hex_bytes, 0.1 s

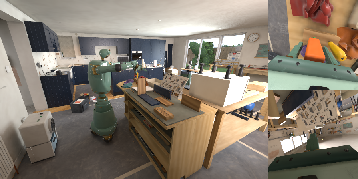R 164 247 1537, 93 35 -8, 9 1 100, 0. L 28 413 2219, 1 100 0, 37 0 -93, 70. Base. Camera 1431, 0 32 95, 100 1 0

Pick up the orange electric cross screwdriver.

800800800800800800FFF8017FF8078007FD7F35D3800800800
